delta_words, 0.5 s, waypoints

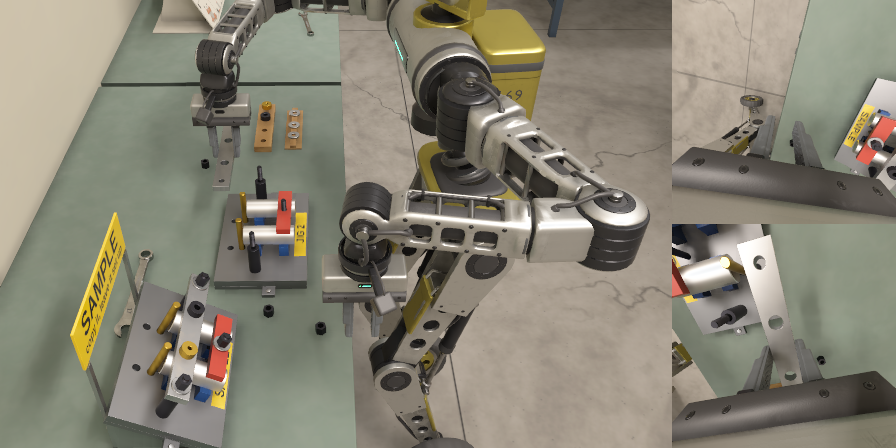R -223 807 1181, 0 100 1, -100 0 -2, 32. L 39 752 658, 0 100 0, -100 0 -2, 26. Base. Camera 924, 0 65 76, 100 0 0

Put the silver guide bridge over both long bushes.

R right 67 up 37 near 142 tipaway 0 close 10 L right 0 tipaway 0 B500500500
